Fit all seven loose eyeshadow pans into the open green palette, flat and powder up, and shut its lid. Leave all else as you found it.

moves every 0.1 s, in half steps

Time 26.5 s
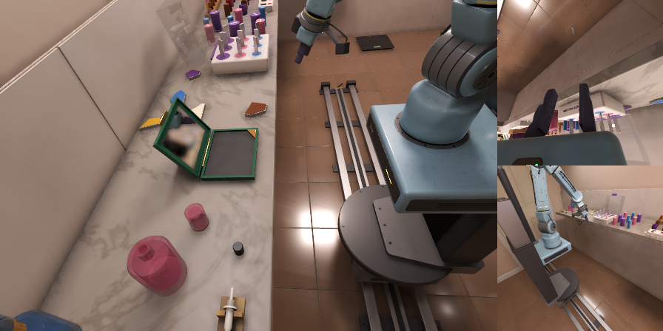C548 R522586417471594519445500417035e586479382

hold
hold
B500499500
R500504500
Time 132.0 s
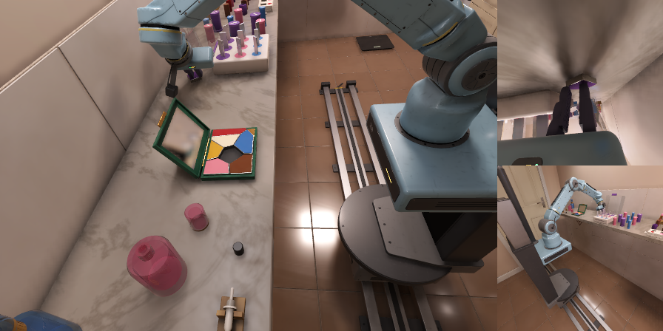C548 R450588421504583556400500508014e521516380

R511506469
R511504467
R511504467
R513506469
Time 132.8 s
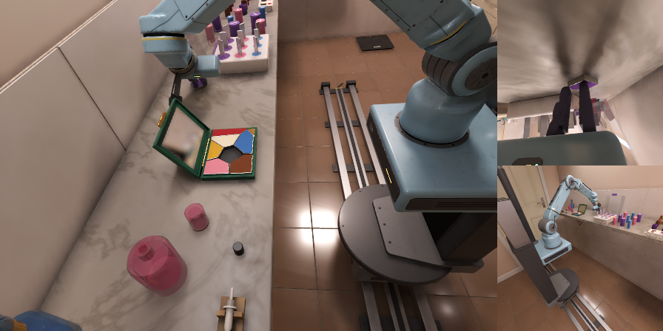C548 R454589409504583556400499508014e525513373

R505504488
R503504494
hold
R500506498
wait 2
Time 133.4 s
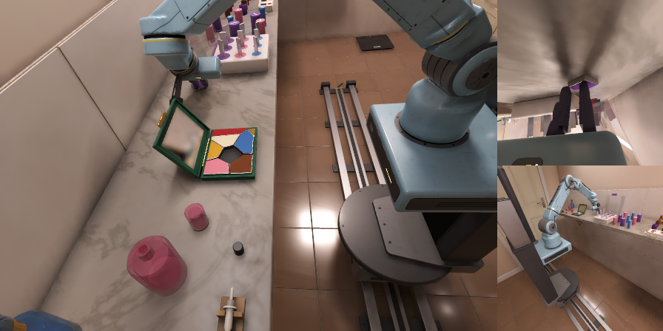C548 R455589407504583556400499508014e525512372

R498494500
R496488498498498500500
R496480500494494499500
R496478500488490501538
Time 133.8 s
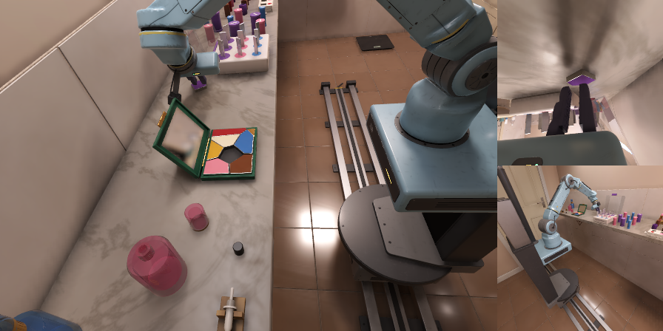C548 R454586407503585553400500505014e526511373

R492486501480482500500
R488496499472474500500
R486500501466468499500
R488502499464466497500
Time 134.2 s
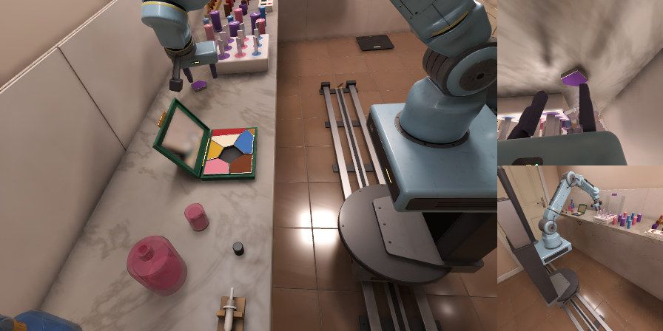C548 R452585407495594533401500484052e529507382

R486502499463464493500
R486502499463464491500
R490500501467468491500
R494500499473474490500
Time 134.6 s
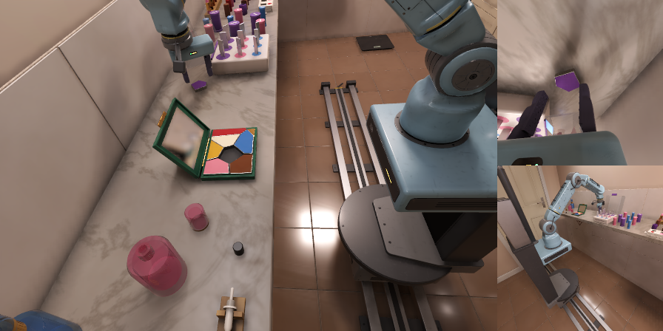C548 R449585406496600507408499460052e528510396

R496500500483482492500
R498502500490490495500
hold
R500500500498498500500
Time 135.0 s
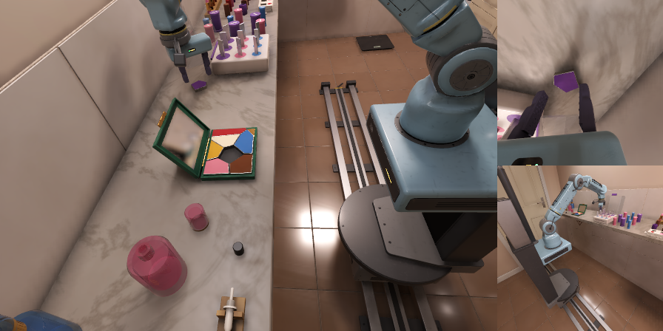C548 R449585406499600500411500454052e527512400

hold
hold
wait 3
R500506502500500500497
R502514502500498500500
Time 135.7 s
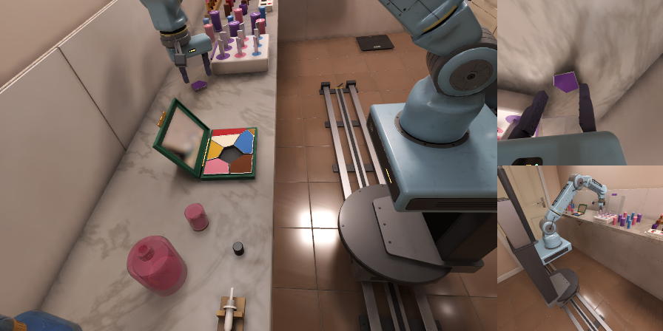C548 R449586407499600500411499453049e527512400

R504520502
R504522502
R502520502
R500516502
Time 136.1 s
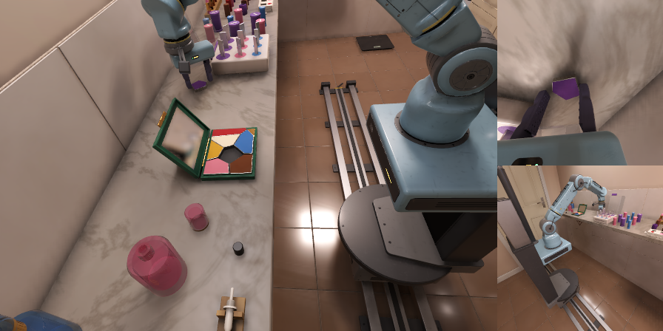C548 R449590407499600500412499453049e526513401

hold
hold
R500500500500498500488
hold
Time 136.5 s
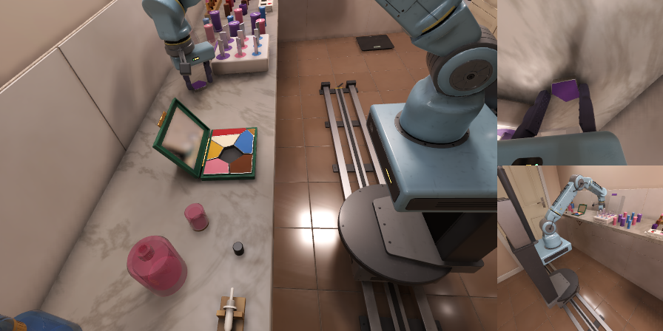C548 R449591407499600500412499452043e526514401

R500500500
hold
hold
R500500500500500500495
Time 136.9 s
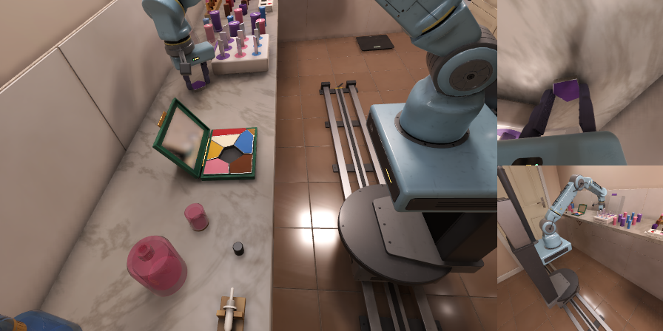C548 R449591407499600500412499452040e526514401

hold
hold
R500486500
R500472496500498500500
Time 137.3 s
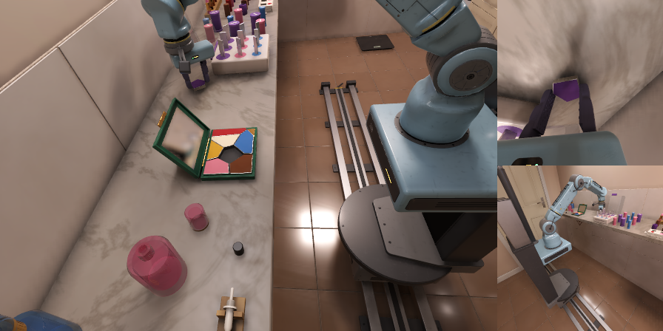C548 R449590407499600500412499452040e526513401

R508460483500490500500
R515456465500476500500
R527466440500458500500
R538484415500442500500
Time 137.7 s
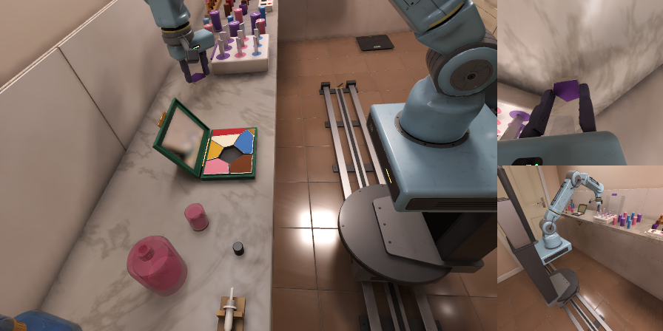C548 R454581397499600499426499433040e531508398

R543496395500430500500
R548498388500422500500
R550498386500420500500e528474476
R552498386500420500500e524478478
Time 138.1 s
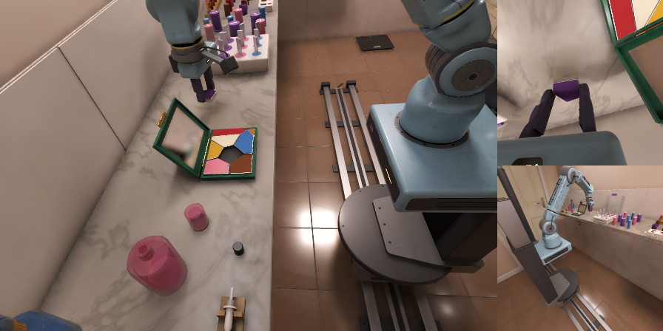C548 R465581373500600499476499403040e537501392

R550500386500422500500e518482474
R550498386500422500500e515486471
R550498386500422500500
R548500394500426500500
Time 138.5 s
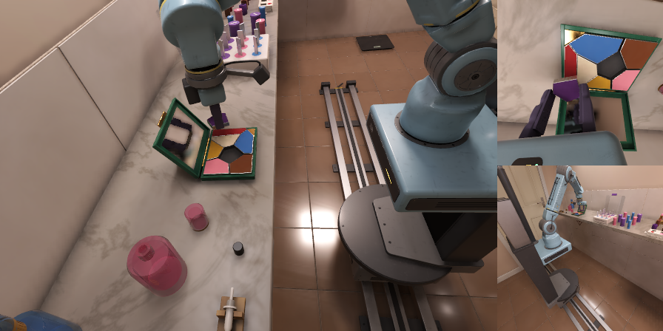C548 R476581348500600500536500407040e541498385

R540508409500438500500
R530518432498454500500
R518522459498472500500
R510522481500488500500
